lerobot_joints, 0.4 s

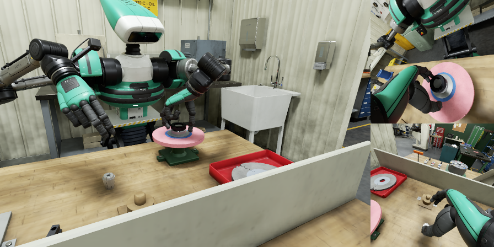R joints 64 75 -37 115 81 -69 51, 513 -259 180, 5 42 -91, 99 -10 1, 68, tips 15 5 125, 23 88 126, 6 88 125, -10 40 66, -22 39 59. L joints 101 14 -86 65 128 -99 -92, 468 -14 122, 1 0 -100, 85 52 0, 64, tips 15 -9 124, 23 -91 125, 6 -85 125, -10 -40 66, -22 -39 59. Torso joints 241. Base. Camera 1045 -376 365, -79 52 -33, 55 84 2
{"right_j1.pos": 63.7, "right_j2.pos": 75.4, "right_j3.pos": -37.0, "right_j4.pos": 115.5, "right_j5.pos": 81.3, "right_j6.pos": -68.6, "right_j7.pos": 50.8, "right_grip.pos": 71, "right_thumb_x.pos": 15.2, "right_thumb_y.pos": 5.3, "right_thumb_z.pos": 124.6, "right_index_x.pos": 23.2, "right_index_y.pos": 88.1, "right_index_z.pos": 125.8, "right_middle_x.pos": 6.2, "right_middle_y.pos": 88.2, "right_middle_z.pos": 125.4, "right_ring_x.pos": -9.9, "right_ring_y.pos": 40.0, "right_ring_z.pos": 65.7, "right_little_x.pos": -21.6, "right_little_y.pos": 39.4, "right_little_z.pos": 59.4, "left_j1.pos": 101.4, "left_j2.pos": 14.4, "left_j3.pos": -85.9, "left_j4.pos": 65.3, "left_j5.pos": 128.4, "left_j6.pos": -99.1, "left_j7.pos": -92.3, "left_grip.pos": 67, "left_thumb_x.pos": 14.9, "left_thumb_y.pos": -8.5, "left_thumb_z.pos": 124.5, "left_index_x.pos": 22.8, "left_index_y.pos": -90.6, "left_index_z.pos": 125.2, "left_middle_x.pos": 6.1, "left_middle_y.pos": -84.5, "left_middle_z.pos": 125.0, "left_ring_x.pos": -10.2, "left_ring_y.pos": -40.0, "left_ring_z.pos": 65.7, "left_little_x.pos": -21.7, "left_little_y.pos": -39.4, "left_little_z.pos": 59.1, "t1.pos": 240.9, "forward.pos": 0.0, "left.pos": 0.0, "turn_left.pos": 0.0}

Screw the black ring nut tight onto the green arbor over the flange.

{"right_j1.pos": 63.7, "right_j2.pos": 75.5, "right_j3.pos": -37.0, "right_j4.pos": 115.6, "right_j5.pos": 81.2, "right_j6.pos": -68.6, "right_j7.pos": 50.9, "right_grip.pos": 71, "right_thumb_x.pos": 15.2, "right_thumb_y.pos": 5.1, "right_thumb_z.pos": 124.6, "right_index_x.pos": 23.2, "right_index_y.pos": 88.3, "right_index_z.pos": 125.8, "right_middle_x.pos": 6.2, "right_middle_y.pos": 87.9, "right_middle_z.pos": 125.4, "right_ring_x.pos": -9.9, "right_ring_y.pos": 40.1, "right_ring_z.pos": 65.0, "right_little_x.pos": -21.2, "right_little_y.pos": 39.5, "right_little_z.pos": 59.1, "left_j1.pos": 100.6, "left_j2.pos": 18.8, "left_j3.pos": -85.0, "left_j4.pos": 73.6, "left_j5.pos": 128.6, "left_j6.pos": -97.1, "left_j7.pos": -88.9, "left_grip.pos": 64, "left_thumb_x.pos": 14.9, "left_thumb_y.pos": -7.6, "left_thumb_z.pos": 124.4, "left_index_x.pos": 23.7, "left_index_y.pos": -84.9, "left_index_z.pos": 125.7, "left_middle_x.pos": 6.1, "left_middle_y.pos": -84.0, "left_middle_z.pos": 125.0, "left_ring_x.pos": -10.2, "left_ring_y.pos": -40.1, "left_ring_z.pos": 65.4, "left_little_x.pos": -21.5, "left_little_y.pos": -39.6, "left_little_z.pos": 59.0, "t1.pos": 241.1, "forward.pos": -0.2, "left.pos": 0.6, "turn_left.pos": 0.0}
